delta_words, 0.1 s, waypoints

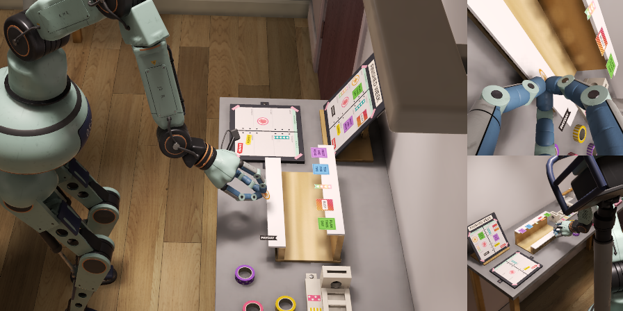R 108 1360 1256, 80 60 -6, 24 -41 -88, 0, tips 0 -7 147, 7 4 147, -6 3 147. Base. Camera 1467, 3 70 71, 100 -4 0

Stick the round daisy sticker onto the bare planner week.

R right 6 away 29 tipleft 3t500507496i491495494m510495494 B500500500
